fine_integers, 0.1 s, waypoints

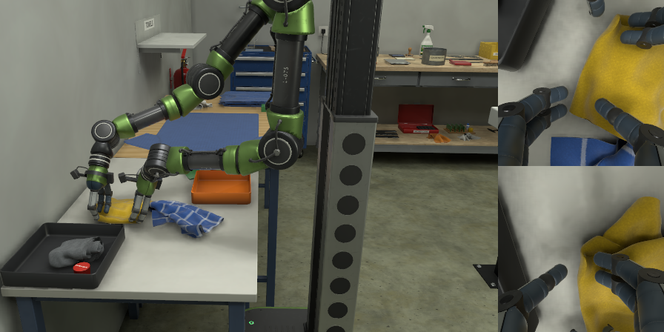R 620 62 39, 7 0 -100, -9 -100 0, 30, tips 0 -24 145, 12 23 146, -12 23 147. L 511 66 36, 37 0 -93, 26 -96 11, 31, tips 0 25 145, 12 -23 147, -12 -23 147. Base. Camera 164 1305 686, 0 -93 -37, -100 -1 1
62035,6188,3867,31362,-1464,1069,3021,0,-2439,14528,1152,2281,14621,-1151,2303,14652,51085,6562,3552,30013,4248,5780,3065,0,2468,14542,1152,-2310,14664,-1151,-2305,14685,0,0,0

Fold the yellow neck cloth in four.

62188,4413,6686,31378,-1463,942,3137,0,-2533,14558,1152,2279,14625,-1152,2329,14654,50826,6905,5385,30018,4255,5766,3153,0,2553,14521,1152,-2405,14640,-1151,-2293,14691,-11,-36,1
